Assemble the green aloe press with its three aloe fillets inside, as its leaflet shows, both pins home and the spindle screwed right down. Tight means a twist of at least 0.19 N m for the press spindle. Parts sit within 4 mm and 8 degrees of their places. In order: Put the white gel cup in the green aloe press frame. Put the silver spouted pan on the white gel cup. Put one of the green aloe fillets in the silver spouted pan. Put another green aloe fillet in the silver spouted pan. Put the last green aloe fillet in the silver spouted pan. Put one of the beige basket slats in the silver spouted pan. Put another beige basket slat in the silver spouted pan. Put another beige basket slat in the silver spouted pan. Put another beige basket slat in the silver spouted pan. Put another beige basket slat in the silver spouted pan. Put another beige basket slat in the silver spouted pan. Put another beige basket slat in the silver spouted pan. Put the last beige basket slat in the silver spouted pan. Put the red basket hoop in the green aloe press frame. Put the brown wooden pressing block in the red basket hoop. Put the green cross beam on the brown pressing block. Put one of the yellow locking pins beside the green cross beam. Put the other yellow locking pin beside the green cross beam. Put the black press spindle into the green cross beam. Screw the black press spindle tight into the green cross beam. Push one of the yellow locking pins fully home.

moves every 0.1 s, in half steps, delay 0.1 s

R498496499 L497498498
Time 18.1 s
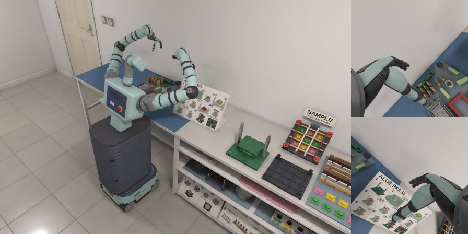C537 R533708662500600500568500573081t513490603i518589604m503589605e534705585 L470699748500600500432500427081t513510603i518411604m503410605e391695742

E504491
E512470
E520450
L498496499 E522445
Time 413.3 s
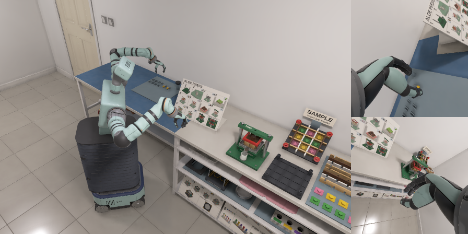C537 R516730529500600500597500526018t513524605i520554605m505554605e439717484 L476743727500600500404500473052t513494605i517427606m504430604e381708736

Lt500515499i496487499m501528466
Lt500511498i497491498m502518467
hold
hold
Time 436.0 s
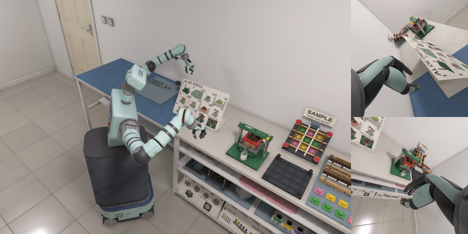C537 R540730511500600500595501531018t513524605i520554605m505554605e467718458 L534732709498600496414500551016t513480604i513440605m505463562e456719704

B473553531
B476549527
B480542523
B484533519
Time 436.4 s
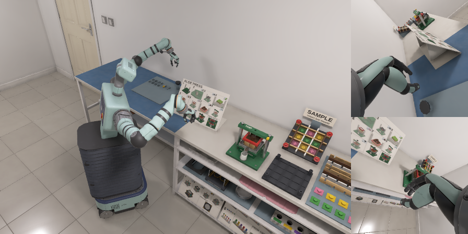C537 R528729543500600499592500540018t513524605i520554605m505554605e461718484 L505732740499600496410501543016t513480604i513440605m505463562e427719728

B488524514
B493514508
hold
hold
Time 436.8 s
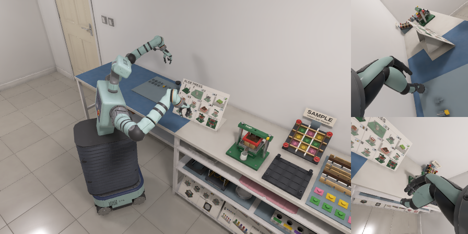C537 R523729555500600499590500543018t513524605i520554605m505554605e457718496 L492732751499600496408501540016t513480604i513440605m505463562e413719738

hold
hold
hold
hold
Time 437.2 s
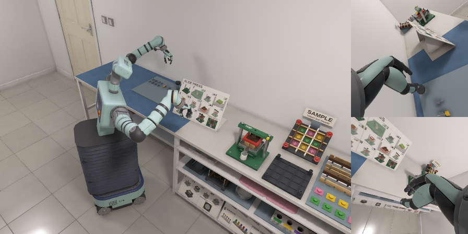C537 R524730554500600500590501543018t513524605i520554605m505554605e457718496 L493732750499600496408500540016t513480604i513440605m505463562e413719738

hold
hold
L495516503500502500500
L490540510500506500500
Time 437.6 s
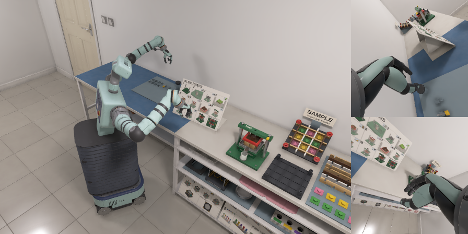C537 R524730554500600500590500543018t513524605i520554605m505554605e457718496 L493732750499600496408500540016t513480604i513440605m505463562e413719738

L483568519502510498500
L478588526502514498500
L475598527502516498500
L477600528502514498500
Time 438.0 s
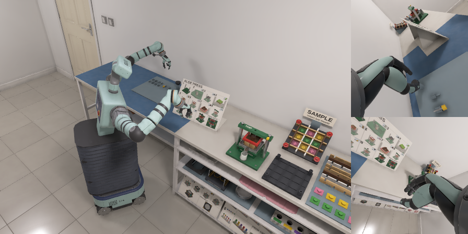C537 R524730554500600500590500543018t513524605i520554605m505554605e457718496 L490749755499600498412500547016t513480604i513440605m505463562e408726741

L478602526502514500500
L478600526502516500500
L480600526502516498500
L480598526502514498500e506542499
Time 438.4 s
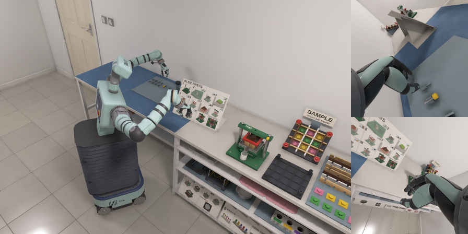C537 R524730554500600500590500543018t513524605i520554605m505554605e457718496 L486772762499600499418500558016t513480604i513440605m505463562e405737744

L481592520502512500500e509538496
L484584515502508500500e513538495
L490570508
L496556501
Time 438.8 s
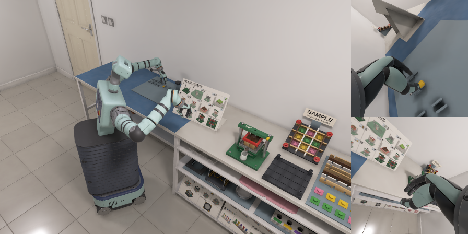C537 R524730554500600500590500543018t513524605i520554605m505554605e457718496 L483793766500600500423500564016t513480604i513440605m505463562e406746743

L498542498
L498526498
hold
L498500500
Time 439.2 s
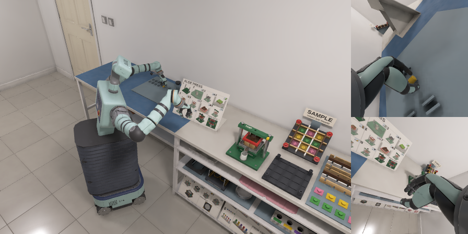C537 R524730554500600500590500543018t513524605i520554605m505554605e457718496 L482801766500600500423500564016t513480604i513440605m505463562e406751743

L498496500
hold
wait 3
L497494497
hold
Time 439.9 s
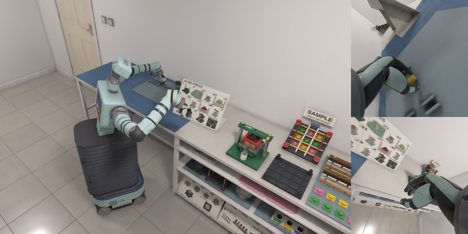C537 R524730554500600500590500543018t513524605i520554605m505554605e457718496 L482801766500600500423500564016t513480604i513440605m505463562e407751743

L498496498
hold
hold
Lt500496500i500504500
hold
